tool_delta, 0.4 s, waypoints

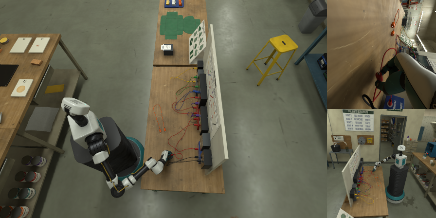R -5 1538 356, 74 65 17, -22 1 97, 3, tips 15 35 124, 15 61 125, 7 45 63, -10 43 56, -22 42 51. Base. Camera 1562, -4 88 47, 100 5 0

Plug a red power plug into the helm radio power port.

R365480472500499500497t502516495i502484495m500499501r500500500l500500500 B500500500
